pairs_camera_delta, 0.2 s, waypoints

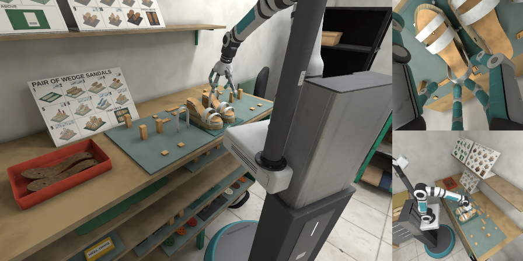R 118 -238 1117, -20 73 65, -66 -59 46, 93, tips 0 -119 127, 49 -15 146, 13 18 146, -14 18 147, -49 -16 146. Base. Camera 543, 2 -86 -51

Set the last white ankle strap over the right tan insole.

position x=-5 y=-6 z=-8 rotation rx=+0.1 ry=+0.0 rz=+0.1 grip=+1 index index_x=+0 index_y=+0 index_z=+0 middle middle_x=+0 middle_y=+0 middle_z=+0 ring ring_x=+0 ring_y=+0 ring_z=+0 little little_x=+0 little_y=+0 little_z=+0 | base forward=+0 left=+0 turn_left=+0.0
